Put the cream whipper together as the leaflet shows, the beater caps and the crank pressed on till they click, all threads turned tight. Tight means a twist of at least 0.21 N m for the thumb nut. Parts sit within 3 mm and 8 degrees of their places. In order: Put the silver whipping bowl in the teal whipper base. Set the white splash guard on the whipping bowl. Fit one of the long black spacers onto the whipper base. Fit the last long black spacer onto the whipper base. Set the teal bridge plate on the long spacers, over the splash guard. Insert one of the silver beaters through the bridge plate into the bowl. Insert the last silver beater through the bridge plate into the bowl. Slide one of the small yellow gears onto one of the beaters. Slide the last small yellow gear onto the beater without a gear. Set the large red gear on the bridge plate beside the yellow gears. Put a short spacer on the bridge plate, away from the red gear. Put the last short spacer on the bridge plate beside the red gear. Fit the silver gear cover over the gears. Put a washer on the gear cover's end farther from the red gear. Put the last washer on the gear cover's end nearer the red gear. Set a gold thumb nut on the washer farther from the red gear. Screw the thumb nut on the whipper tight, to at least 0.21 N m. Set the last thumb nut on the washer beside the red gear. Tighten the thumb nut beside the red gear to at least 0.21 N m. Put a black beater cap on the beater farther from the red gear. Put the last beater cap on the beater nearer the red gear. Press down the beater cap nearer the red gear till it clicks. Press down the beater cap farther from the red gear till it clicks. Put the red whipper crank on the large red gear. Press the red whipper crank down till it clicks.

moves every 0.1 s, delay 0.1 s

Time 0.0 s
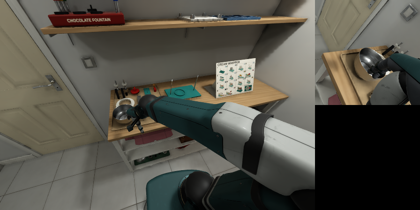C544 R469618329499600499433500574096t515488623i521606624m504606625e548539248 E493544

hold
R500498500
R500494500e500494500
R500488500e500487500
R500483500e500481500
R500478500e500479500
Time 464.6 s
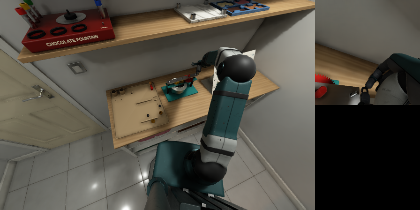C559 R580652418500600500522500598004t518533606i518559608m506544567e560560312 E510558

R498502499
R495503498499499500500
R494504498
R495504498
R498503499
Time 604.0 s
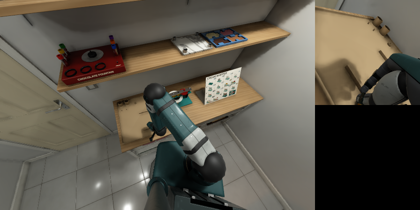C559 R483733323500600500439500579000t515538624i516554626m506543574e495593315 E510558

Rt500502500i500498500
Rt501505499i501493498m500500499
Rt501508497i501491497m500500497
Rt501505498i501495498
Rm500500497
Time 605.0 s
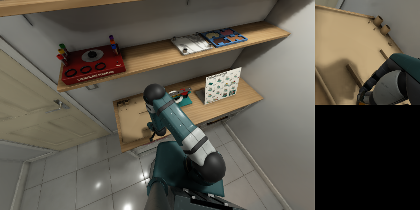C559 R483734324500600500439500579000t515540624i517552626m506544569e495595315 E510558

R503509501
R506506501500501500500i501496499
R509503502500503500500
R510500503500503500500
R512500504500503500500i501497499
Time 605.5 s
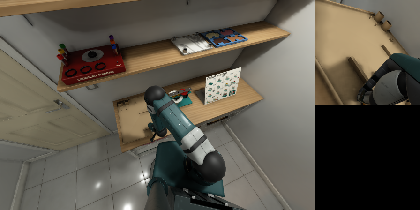C559 R486739324500600500440500580000t515540624i517551626m506544568e496599317 E510558

R512501504500504500500t500503499
R512501504500504500500t500505498i501495498
R512500504500503500500t500506498i501494498m500500499
R512500504500503500500t500505499i500498499
R512501504500503500500m500500501
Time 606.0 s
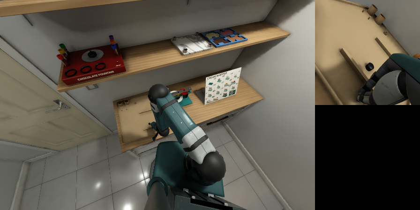C559 R492739326500600500446500584000t515539624i518549625m506544568e500600320 E510558

R512501504500503500500t500507498i500495498m500500501
R512501504500503500500t499504499i499500500m500500503
R512501504500503500500m500500503
R513501503500504500500m500500504
R512500503500503500500t500509498i501495498m500500502
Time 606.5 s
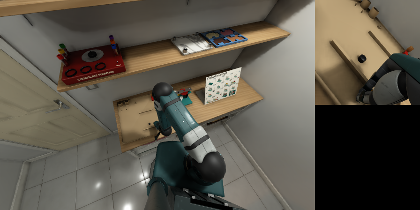C559 R497738328500600500451500587000t516539625i517551625m506544570e504600323 E510558

R510499503500503500500i501493498m500500498
R506496502t501507498i501495498
R502491501t500503499i500501500m500500499
R500489500t501509497i501494498
R500489500t501506498i501494498m500500499
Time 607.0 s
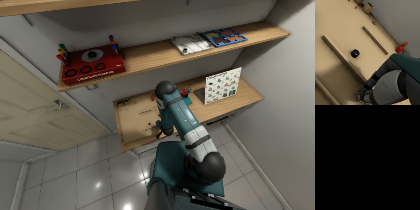C559 R501737329500600500455500589000t515541625i517552626m506544570e508598324 E510558

R500493500m500500498
Ri501495498
Rt501505498
hold
R501499500t501504499i501496499
R503492503t500498500i500502501m500500501
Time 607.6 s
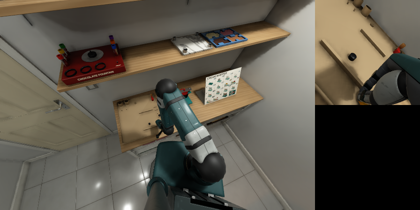C559 R501734329500600500455500589000t515541624i517552626m506544568e508595324 E510558

R505484506500502500500t500486500i499513501m500500504
R507484509500503500500t500479500i498524501m500500506
R508489509500503500500t500481500i498519499
R506494506
R503498503500501500500
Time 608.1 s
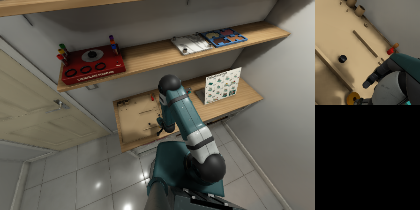C559 R503728332500600500458500591019t515524625i515572627m506543574e512589323 E510558

hold
hold
R500509500
R500518501t500501500i500499500
R500521501499500500500
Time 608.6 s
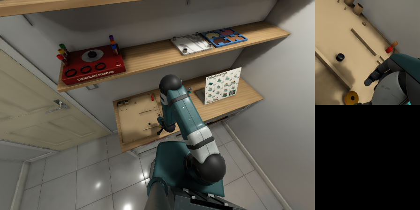C559 R504730333500600500459500591025t515519624i515574626m506543574e512589324 E510558

R500519501
R500516500
R500513499
hold
R500502500
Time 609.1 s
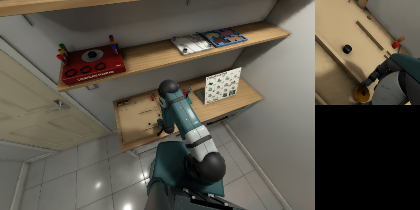C559 R504738333500600500459500591023t515520624i515574626m506543574e511599326 E510558

hold
hold
Rt500505500i500494500
hold
Rt500505500i500494500
Rt500504500i500492499
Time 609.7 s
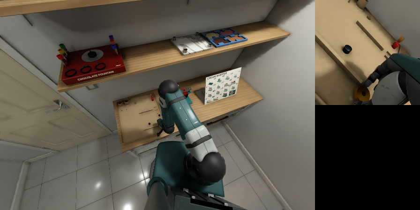C559 R504738333500600500459500591019t515524624i515572626m506543574e511600326 E510558

Rt500504500i500492499
Rt500504500i501492499
Rt500502499i501496499
Rt501508498i502490498m500500498
Rt501514496i502485496m500500497
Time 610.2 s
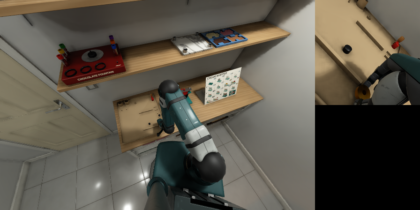C559 R504738333500600500459500591014t515527624i515568626m506543574e511600326 E510558

Rt501515496i502483495m500500497
Ri502483495m500500497
Rt501514496m500500497
Rm500500497
Rm500500497
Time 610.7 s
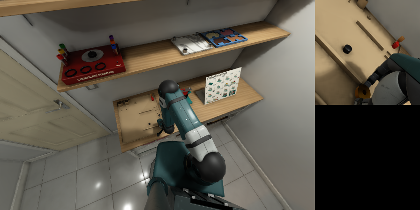C559 R504739333500600500459500591012t515529624i515567625m507544569e511600326 E510558

hold
Rm500500497
hold
R501494500m500500497
R502483501500501500500
R508476509500503500500
R518475521500507500500m500501499
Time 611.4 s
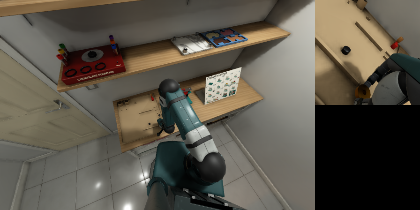C559 R504735333500600500459500591012t516529624i515566625m507544564e512596326 E510558

R526477530500510500500
R531479535500512500500
R533480537500512500500
R534480538500511500500
R534480538500510499500
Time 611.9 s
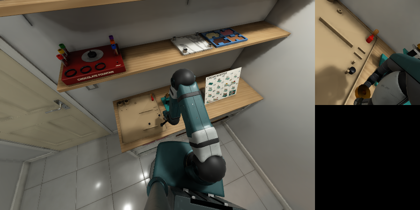C559 R517723348500600500476500597012t516529624i515566625m507545563e527583326 E510558

R535480538500510500500
R535480538500509500500
R535480538500509500500
R535480537500508500500
R535480537501508500500
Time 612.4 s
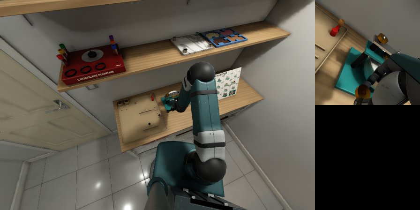C559 R534713369500600499494501600012t516529624i515566625m507545563e541574324 E510558

R534480537501507500500
R534479538500506499500
R534480537500506499500
R534480537500506500500
R534480537500506500500
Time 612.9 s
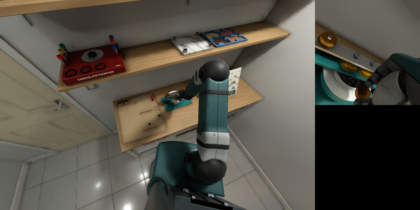C559 R552702389500600499507501600012t516529624i515566625m507545563e551570322 E510558

R534480537501505500500
R533481536501505500500
R531482534501504500500
R528484530500504500500
R525488526500503500500
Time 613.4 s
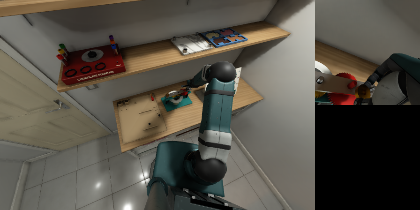C559 R569692409500600500517500599012t516529624i515566625m507545563e558573322 E510558

R520495521501502500500
R513506513
R506510506501501500500
R502506502
R501501500
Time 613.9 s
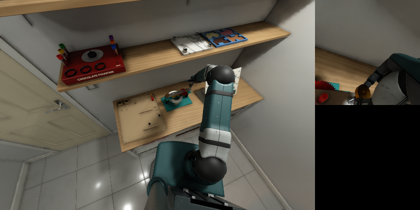C559 R577692418500600499521501598012t516529624i515566625m507545563e562580325 E510558

Rt500514496
hold
R500501500
R500503498
R500504497
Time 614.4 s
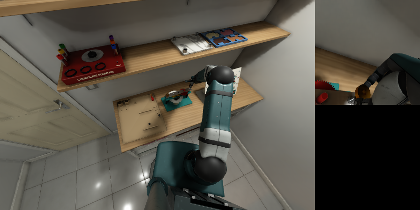C559 R578692418500600500521500598012t516529624i515566625m507545563e562580325 E510558

R500504498
R500505500
R500505500
R500505500
R500505500
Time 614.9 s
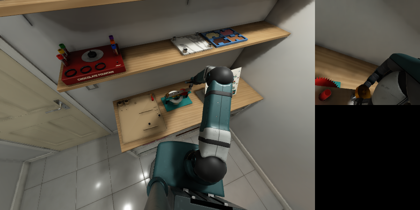C559 R578695417500600500521500598012t516529624i515566625m507545563e562581326 E510558

R500505500
R500505500
R500505500
R500505500
R500504500
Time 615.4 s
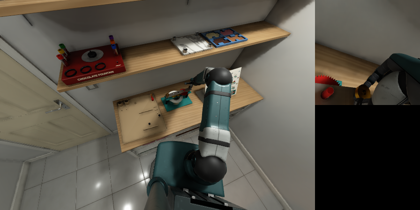C559 R578698417500600500521500598012t516529624i515566625m507545563e562583327 E510558

hold
hold
R500500499
Rt501524491i505474490
Rt502536484i507463482
Rt503537483i507462481
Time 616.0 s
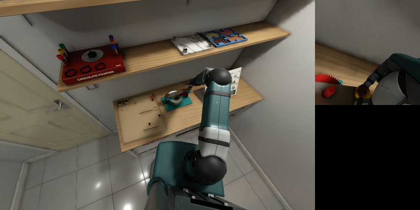C559 R578699417500600500521500598011t515529624i517566625m507545563e562584327 E510558

R500500500i505462480
hold
Rt502515496i502486496m500500501
Rt500501499i500499499m500500502
Rt499496500i500505500m500500503
Rt495497500i504503500
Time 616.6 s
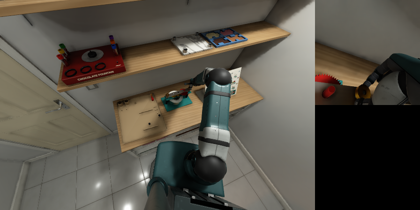C559 R578699417500600500521500598013t514528624i516568625m507545565e562584327 E510558

Rt489500500i510499500m500500502
Rt486505500i514494500m500500502
Rt487508500i512492500
Rt495509500i506491500m500500502
Rt505512499i497488498
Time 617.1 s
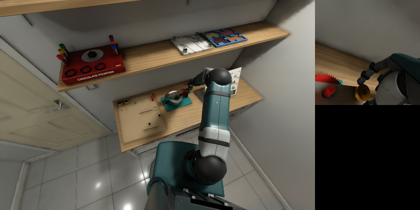C559 R578699417500600500521500598008t498531624i531563625m507545568e562584327 E510558

Rt512515498i492485495
Rt515510499
Ri493488495m500500501
Rt514509498i493488495
Rt514510497i492488495
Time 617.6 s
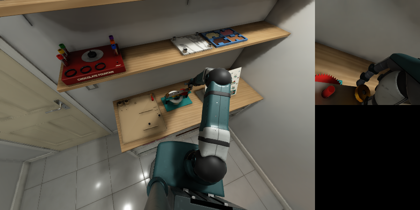C559 R578699417500600500521500598003t502535624i529560625m507545569e562584327 E510558

Rt514512496i492487494
Rt514513495i492486494
Rt513515494i493485494
Rt512516494
Rt511518494i498483495
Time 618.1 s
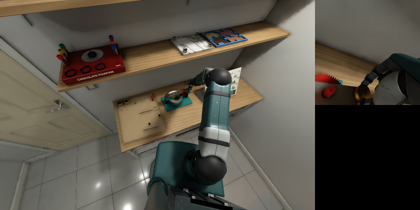C559 R578699417500600500521500598011t511529624i518565626m507545570e562584327 E510558

Rt504501500i498500500
Rt502498500i498502500
Rt501496499i499504499
Rt498497499i501503499
Rt492499500i507501500
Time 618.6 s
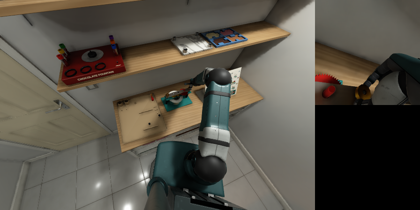C559 R578699417500600500521500598016t515526624i515569625m507545570e562584327 E510558

Rt486504500i513496500
Rt484508500i515492500
Rt490510500i510491500
Rt500511500i501490499
Rt510514499i494486497
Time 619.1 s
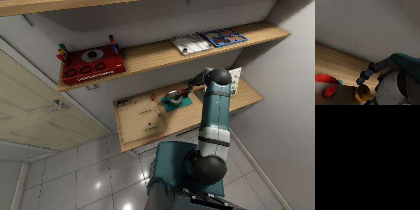C559 R578699417500600500521500598006t497533624i532562625m507545570e562584327 E510558

Rt513515498i491484495
Rt514509499i492488496
Rt514509498i493488495
Ri493488495
Rt514512496i493487494
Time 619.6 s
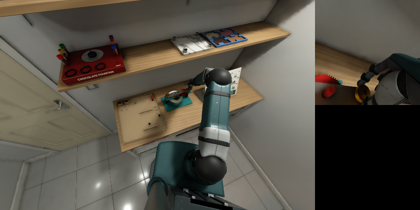C559 R578699417500600500521500598004t502534624i528561626m507545570e562584327 E510558

Rt515513495i493487494
Ri494486494
Rt514516494i495484494
Ri496484494
Rt511518494
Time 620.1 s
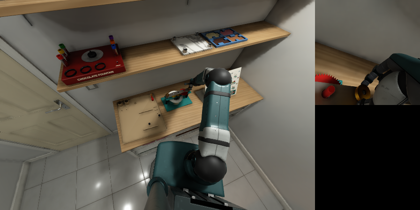C559 R578699417500600500521500598011t511529624i519565626m507545570e562584327 E510558

Rt504500500i497501500
Rt502497499i498504500
Rt500497499i499504500
R500500500t495499499i505502499
Rt488502500i512498500
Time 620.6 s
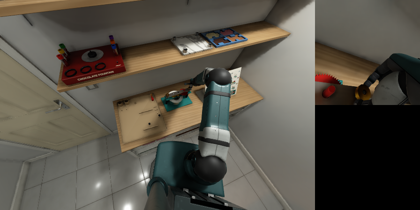C559 R578699417500600500521500598017t515526624i515570625m507545570e562584327 E510558

Rt484507500i515493500
Rt486508500i512492500
Rt495510500i504491499
Rt506513499i496488497
Rt513516498i492484495
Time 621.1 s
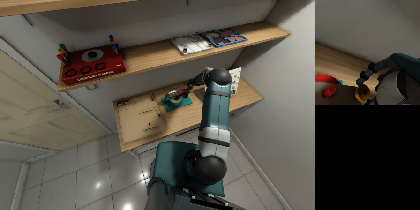C559 R578699417500600500521500598003t498535624i531561625m507545570e562584327 E510558

Rt515510499i492487496
hold
Rt515510498
Rt514511497i493487495
Rt515513496i493486494
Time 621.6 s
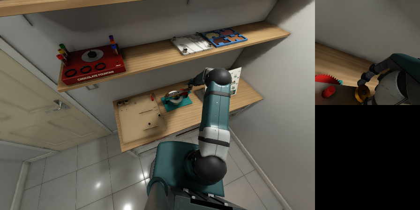C559 R578699417500600500521500598005t502533624i527562626m507545570e562584327 E510558

Rt515514495i493486494
Rt515516494i494485494
Rt514517494i495484494
Rt512518494
Rt504500500i497500500
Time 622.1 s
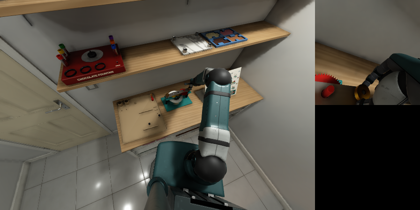C559 R578699417500600500521500598011t512529624i516566626m507545570e562584327 E510558

Rt503498500i499502500
Rt502496499i500504499
R499500500t499498499i503502499
R500500500t491500500i509499500
Rt485505500i514495500
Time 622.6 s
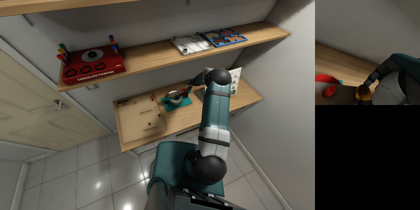C559 R578699417500600500521500598017t514525624i516570625m507545570e562584327 E510558

Rt484508500i514492500
Rt492510500i508491500
Rt502512499i499489498
Rt511515498i493485496
Rt513515497i491484494
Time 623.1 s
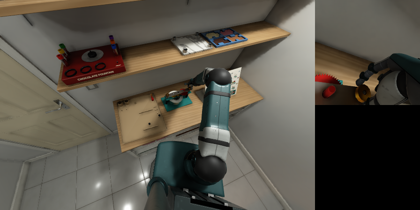C559 R578699417500600500521500598002t499536624i531560625m507545570e562584327 E510558

Rt515509499i493488496
Ri493488496
Rt515510498i493488495
Rt514512496i492487494
Rt514514495i492486494
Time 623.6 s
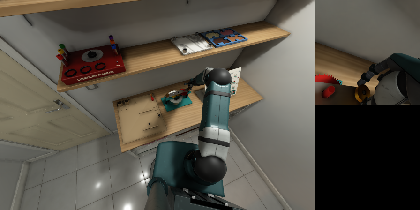C559 R578699417500600500521500598006t504533625i527562626m507545570e562584327 E510558

Rt513515494i493485494
Rt512517494i495484494
Rt511518494
hold
Rt502499499i498502500
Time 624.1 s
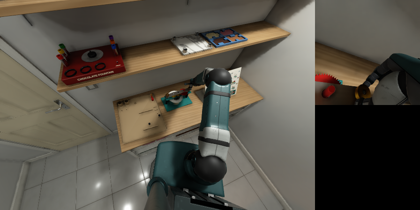C559 R578699417500600500521500598011t514529625i516566625m507545570e562584327 E510558

Rt500496499i498504500
Rt498496499i500504500
Rt493498500i506501500
Rt487503500i513497500
Rt484508500i515493500
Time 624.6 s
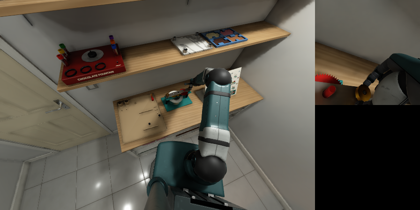C559 R578699417500600500521500598017t511525624i518570626m507545570e562584327 E510558

Rt489510500i511492500
Rt498511500i503490499
Rt508513499i495487497
Rt513515498i491484495
Rt514509499i492488496
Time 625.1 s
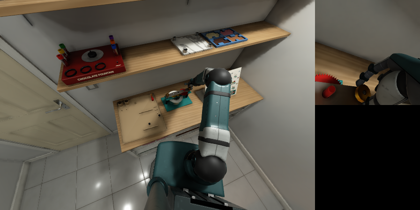C559 R578699417500600500521500598000t500537624i530559625m507545570e562584327 E510558

Rt514509499
Rt515510498i494488495
Rt514512496i494487494
Rt514513495i493487494
Rt514514495i493486494
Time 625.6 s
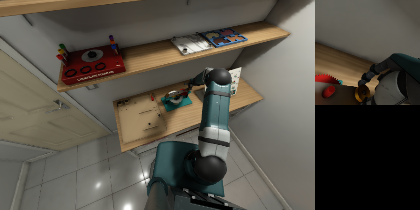C559 R578699417500600500521500598006t504533624i526563626m507545570e562584327 E510558

Rt514515494i494485494
Ri496484494
Rt511518494
Rt504500500i497501500
Rt502497500i498504500
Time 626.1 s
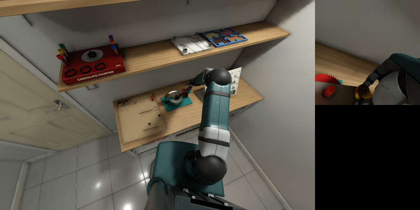C559 R578699417500600500521500598012t514529624i516566626m507545570e562584327 E510558

Rt501496499
Rt496498499i503502499
Rt489501500i510499500
Rt484506500i515495500
Rt486509500i514492500
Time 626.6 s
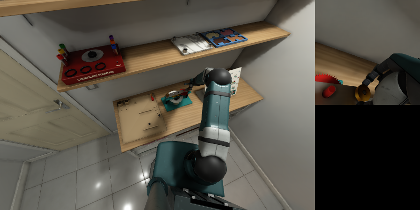C559 R578699417500600500521500598016t508526624i522569625m507545570e562584327 E510558

Rt494510499i506491499
Rt504512499i497488498
Rt512515499i492485496
Rt515510499
Ri493488496
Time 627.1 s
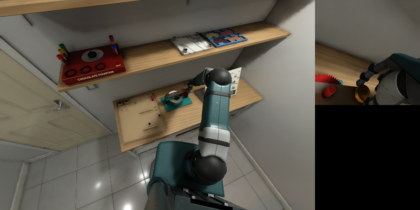C559 R578699417500600500521500598002t500536624i529560626m507545570e562584327 E510558

Rt514510498i493488495
Rt514511497i493487494
Rt514512496i493487494
Rt515514495i493486494
Ri493485494
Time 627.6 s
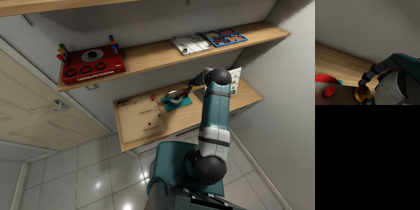C559 R578699417500600500521500598007t505532624i525563626m507545570e562584327 E510558

Rt514517494i495484494
Ri497483494
Rt505501499i496500499
Rt504499499i498502499
Rt502497500i499504500
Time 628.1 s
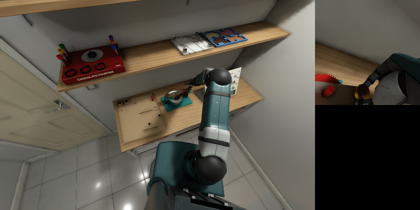C559 R578699417500600500521500598014t513528624i515567625m507545570e562584327 E510558

R500500500t500498500i502502500
Rt493500500i508500500
Rt486504500i513496500
Rt484508500i514492500
Rt490509500i509491500
